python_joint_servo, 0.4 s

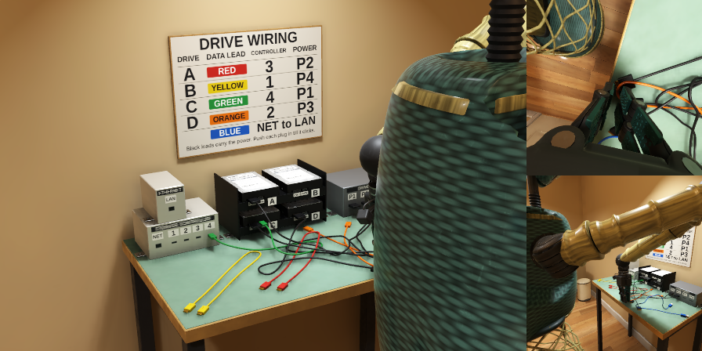R joints 121 42 43 143 -95 -65 9, 436 -176 34, -2 -13 -99, 99 -10 0, 14. Torso joints 596. Base. Camera -493 692 619, 82 -49 -30, -52 -85 -3
arm.servo_j([2.103, 0.725, 0.755, 2.501, -1.652, -1.132, 0.161])
arm.gripper.move(0.014)
torso.move(0.596)
base.move(0.000, 0.000, 0.000)

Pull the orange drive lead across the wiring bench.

arm.servo_j([2.094, 0.721, 0.748, 2.498, -1.665, -1.126, 0.167])
